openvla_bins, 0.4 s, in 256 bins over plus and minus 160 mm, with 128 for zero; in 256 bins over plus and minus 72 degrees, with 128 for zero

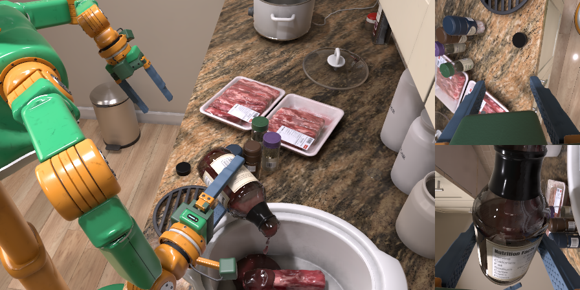R 32 58 656, 55 -61 57, -2 67 74, 73. L -151 -106 910, 50 69 53, -87 37 33, 62. Camera 716, -3 -74 -67

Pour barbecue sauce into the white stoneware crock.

129 131 131 94 144 112 200 128 128 128 128 128 128 198
